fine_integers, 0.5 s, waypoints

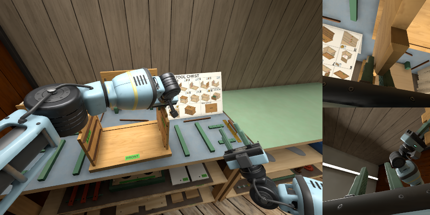R 450 -215 278, 65 44 62, 14 73 -67, 38. L 653 21 215, 53 14 -84, -26 96 -1, 12. Base. Head 2 36. Camera 138 3 589, 81 3 -59, 4 -100 0
45019,-21536,27841,-6576,6253,-3939,3787,65304,2143,21465,-3438,25411,943,1189,0,0,0,360,6272

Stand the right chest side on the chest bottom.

44997,-21518,27856,-6577,6251,-3941,3787,65293,2190,20306,-3454,25386,936,0,0,8,2,355,6271
